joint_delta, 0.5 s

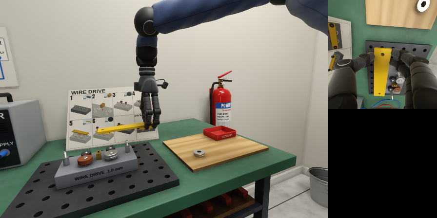R joints 1 130 -7 106 -68 37 -8, 553 -689 112, 4 3 -100, -50 87 1, 38, tips 0 -31 176, 15 30 177, -15 29 178. Torso joints 479. Base. Camera 408 -115 266, 14 -97 -18, -99 -13 -6

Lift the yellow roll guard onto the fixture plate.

R516453421494517438456485t500526491i500480494m500480494 B500500500
